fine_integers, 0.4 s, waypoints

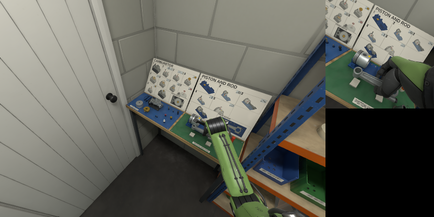R 533 -320 91, 10 10 -99, 71 -71 0, 19, tips 15 28 124, 24 61 125, 6 64 125, -10 43 56. Base. Camera 132 -13 703, 71 -11 -69, -15 -99 0
53302,-32023,9145,-28436,-11786,-1983,1947,1504,2794,12402,2435,6121,12506,566,6361,12452,-1003,4287,5562,0,0,0

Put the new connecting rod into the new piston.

57604,-39563,7921,-29062,-11797,-397,514,1717,4630,11857,2166,4992,12134,613,5493,12088,-1000,4248,5595,1,0,0
